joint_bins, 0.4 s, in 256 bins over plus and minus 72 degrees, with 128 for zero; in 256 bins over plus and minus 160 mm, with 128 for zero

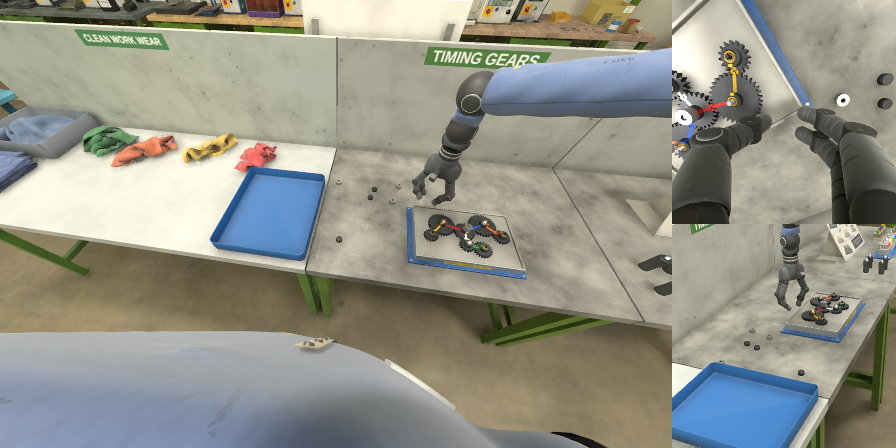R joints 104 26 -116 101 -68 9 98, 764 -94 110, -1 0 -100, 41 91 0, 32, tips 0 -27 177, 15 27 178, -15 26 178. Torso joints 717. Base. Camera 126 21 713, 54 21 -81, 35 -93 0

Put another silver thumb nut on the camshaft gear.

130 117 126 120 131 133 75 53 128 128 128 128 128 128 128 128 128 128 128 128 128
